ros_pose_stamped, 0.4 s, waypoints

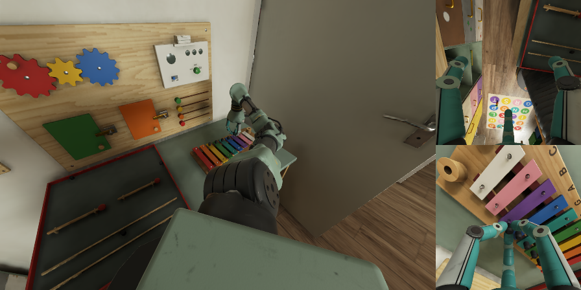R 134 -771 80, 0 0 -100, 37 93 0, 9, tips 0 -11 145, 11 7 146, -11 7 146. L 577 117 291, 0 0 -100, 0 -100 0, 142, tips 0 82 147, 71 -41 147, -71 -41 147. Base. Head -75 41. Camera 46 -84 591, 20 -72 -66, -96 -27 0
right_pose: {position: {x: 0.1343, y: -0.7710, z: 0.0803}, orientation: {x: 0.188, y: 0.982, z: -0.001, w: 0.000}}
right_gripper: {position: 0.0085}
right_thumb: {thumb_x: 0.0000, thumb_y: -0.0106, thumb_z: 0.1455}
right_index: {index_x: 0.0113, index_y: 0.0068, index_z: 0.1461}
right_middle: {middle_x: -0.0111, middle_y: 0.0068, middle_z: 0.1460}
left_pose: {position: {x: 0.5774, y: 0.1168, z: 0.2907}, orientation: {x: -1.000, y: 0.000, z: 0.001, w: 0.001}}
left_gripper: {position: 0.1421}
left_thumb: {thumb_x: 0.0000, thumb_y: 0.0820, thumb_z: 0.1466}
left_index: {index_x: 0.0711, index_y: -0.0410, index_z: 0.1465}
left_middle: {middle_x: -0.0711, middle_y: -0.0410, middle_z: 0.1465}
base: {forward: 0.0000, left: 0.0000, turn_left: 0.000}
head: {pan: -1.301, tilt: 0.723}

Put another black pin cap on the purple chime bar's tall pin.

right_pose: {position: {x: 0.1335, y: -0.7714, z: 0.0764}, orientation: {x: 0.188, y: 0.982, z: 0.002, w: 0.000}}
right_gripper: {position: 0.0000}
right_thumb: {thumb_x: 0.0000, thumb_y: 0.0014, thumb_z: 0.1393}
right_index: {index_x: -0.0093, index_y: -0.0028, index_z: 0.1330}
right_middle: {middle_x: 0.0109, middle_y: -0.0003, middle_z: 0.1320}
left_pose: {position: {x: 0.5774, y: 0.1167, z: 0.2909}, orientation: {x: -1.000, y: 0.000, z: 0.000, w: 0.000}}
base: {forward: -0.0002, left: -0.0001, turn_left: -0.001}
head: {pan: -1.299, tilt: 0.724}
